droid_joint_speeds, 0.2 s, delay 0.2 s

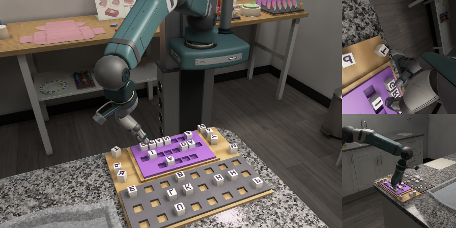R joints 41 57 58 89 114, 507 -359 66, 29 48 -83, -89 -19 -41, 15, tips 15 26 124, 15 68 126, 6 44 72. Torso joints 682. Base. Camera 1143 -484 561, -80 26 -54, 31 95 0

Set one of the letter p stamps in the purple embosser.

[0.08, -0.21, 0.36, -0.90, -1.10, 0.85, 0.000, 0.000, 0.000, 0.000, 0.000, 0.000, 0.000, 0.000, 0.000, 0.000, 0.000, 0.000, 0.00]
